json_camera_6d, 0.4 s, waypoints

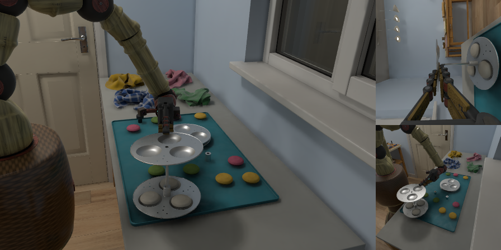R -63 22 957, 7 43 -90, -2 90 43, 4. Base. Camera 617, 3 -90 -43
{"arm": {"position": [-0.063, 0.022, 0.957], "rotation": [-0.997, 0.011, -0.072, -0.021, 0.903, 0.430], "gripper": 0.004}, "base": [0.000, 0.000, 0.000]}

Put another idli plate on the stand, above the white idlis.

{"arm": {"position": [-0.064, 0.030, 0.960], "rotation": [-0.997, 0.012, -0.073, -0.021, 0.903, 0.428], "gripper": 0.000}, "base": [0.000, 0.000, 0.000]}
